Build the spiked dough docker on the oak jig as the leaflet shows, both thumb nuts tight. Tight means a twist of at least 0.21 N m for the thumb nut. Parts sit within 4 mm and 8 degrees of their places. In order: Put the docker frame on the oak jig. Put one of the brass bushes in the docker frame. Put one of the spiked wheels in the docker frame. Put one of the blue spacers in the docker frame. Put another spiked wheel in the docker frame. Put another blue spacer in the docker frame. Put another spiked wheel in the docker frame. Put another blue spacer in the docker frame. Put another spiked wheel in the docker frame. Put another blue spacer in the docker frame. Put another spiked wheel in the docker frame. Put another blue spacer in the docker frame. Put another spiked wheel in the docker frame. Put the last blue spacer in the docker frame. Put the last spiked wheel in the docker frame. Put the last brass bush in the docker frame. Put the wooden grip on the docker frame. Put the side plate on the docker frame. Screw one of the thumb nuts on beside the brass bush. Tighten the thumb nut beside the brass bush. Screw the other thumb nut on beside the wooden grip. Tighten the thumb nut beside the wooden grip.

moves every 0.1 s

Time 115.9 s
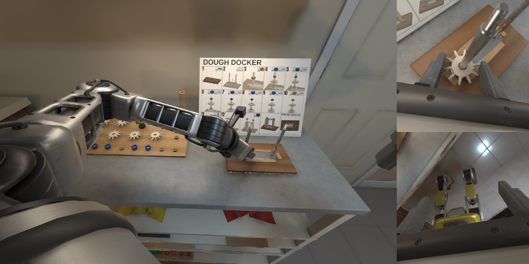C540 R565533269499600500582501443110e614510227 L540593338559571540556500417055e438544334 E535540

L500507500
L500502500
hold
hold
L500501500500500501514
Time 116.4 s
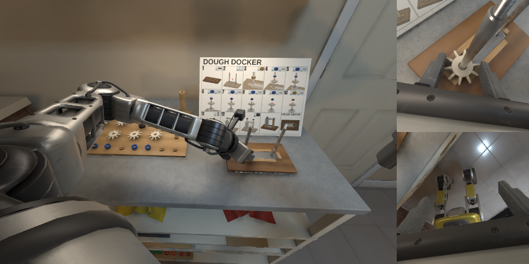C540 R565532269499600500582501443110e614510227 L540594338559570540556500417055e439544334 E535540

L500501500500500501513
hold
hold
L497494498
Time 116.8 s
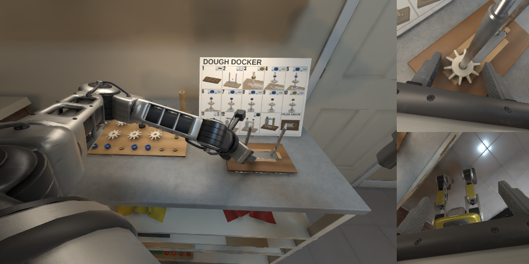C540 R565532269499600500582501443110e614510227 L540595338558571540556500417068e439544334 E535540

L491485494
L481481494500501500500
L470484498500504500500
L461492505500507500500
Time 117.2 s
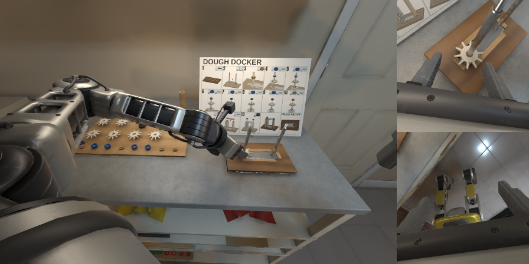C540 R565532269499600500582501443110e614510227 L529587337560571537552501415068e429540332 E535540

L455502511499509500500
L452507513499508500500
L450507513500506500500
L449506511
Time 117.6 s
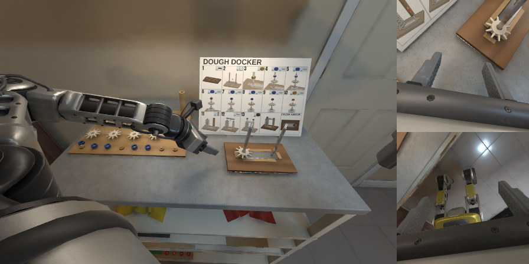C540 R565532269499600500582501443110e614510227 L508590342564571530543500410068e405535317 E535540

L448504509500500500500
L448501507500498500500
L448498506500496500500
L447496505500495500500e476488453
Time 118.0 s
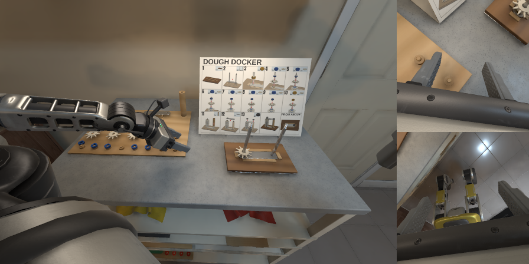C540 R565532269499600500582501443110e614510227 L487590345563571533546500411068e390529298 E535540

L447494504500495500500
L449493503500494500500
L451494502500494501500
L459496502500495501500e493498465
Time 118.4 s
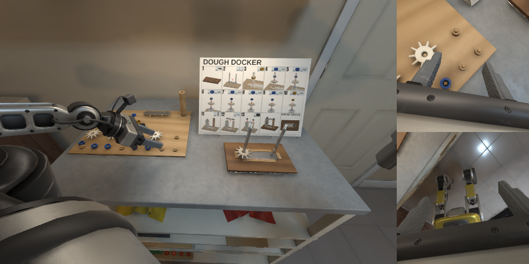C540 R565533269499600500582501443110e614510227 L462587346559571539555500417068e383523277 E535540

L471502502500497500500e496504477
L483505501
hold
L499501500
